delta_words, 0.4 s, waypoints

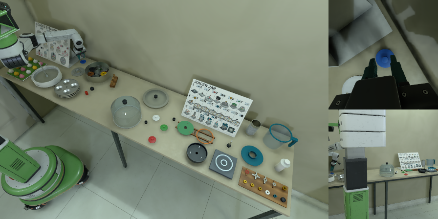R -731 1094 1450, -22 95 24, 75 0 66, 32. Base. Camera 1977, 3 79 62, 100 -4 0

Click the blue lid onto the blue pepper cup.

R right 1 down 36 away 3 tipaway 1 ccw 2 tipleft 1 B500500500
